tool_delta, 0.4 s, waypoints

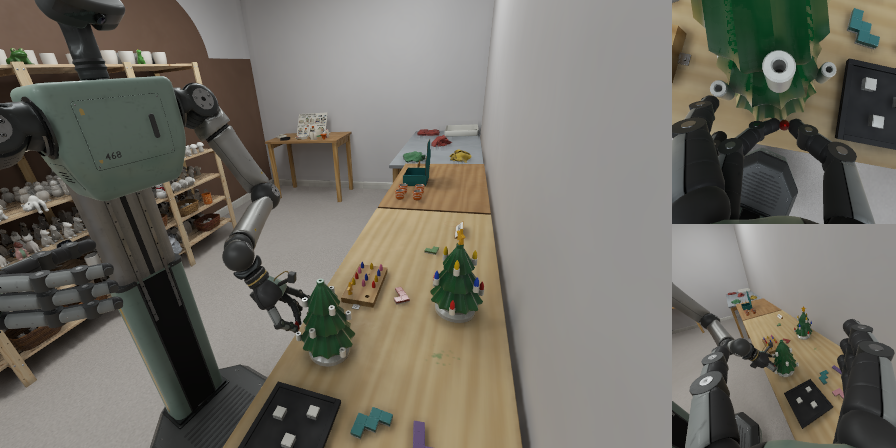R -339 196 351, 72 11 69, 69 3 -73, 126, tips 0 -75 145, 23 74 147, 0 74 147, -23 74 147. L -162 583 649, 50 85 -14, -24 -1 -97, 8, tips 0 14 145, 23 -79 145, 0 -12 146, -23 -78 145. Base. Camera 688, -4 42 91, 100 9 0

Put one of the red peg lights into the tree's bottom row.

R500500500500500500500 L495500508500500501492t500493497i500499500m500512495r500499500 B500500500
